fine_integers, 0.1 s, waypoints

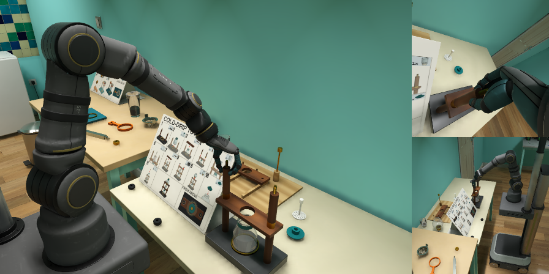R 464 -56 257, 0 0 -100, 57 -82 0, 15, tips 13 25 104, 18 54 105, 3 51 104. Base. Camera -52 -550 708, 60 67 -44, 74 -67 -1
46351,-5592,25662,-29975,-9305,8,1504,1256,2493,10411,1796,5368,10487,295,5147,10440,0,0,0

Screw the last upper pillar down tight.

46327,-5569,25654,-31457,963,44,0,1475,3849,9991,1688,4517,10168,410,4719,10336,-45,-26,-1
